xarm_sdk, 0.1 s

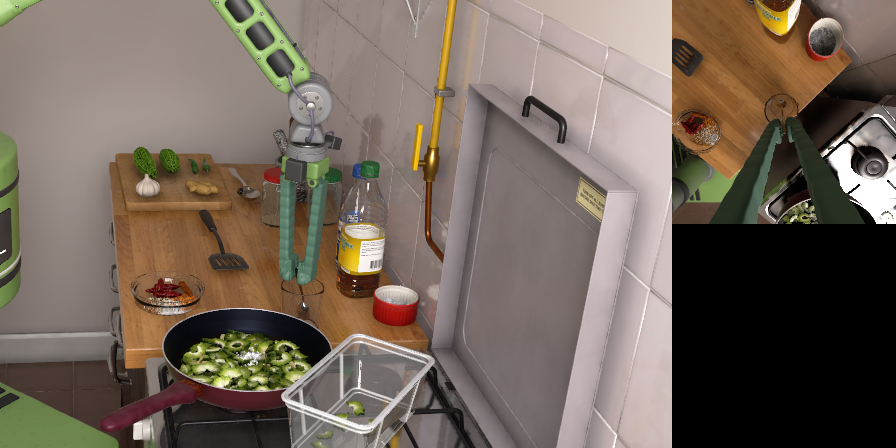R 573 389 136, 0 3 -100, 99 13 0, 7. Camera 1466 -1045 906, -46 81 -37, 85 53 9
arm.set_servo_cartesian([573.4, 389.4, 136.1, 180.0, -1.8, 97.6])
arm.set_gripper_position(45)

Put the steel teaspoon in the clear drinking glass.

arm.set_servo_cartesian([572.7, 389.2, 134.2, 179.8, -2.0, 97.7])
arm.set_gripper_position(0)
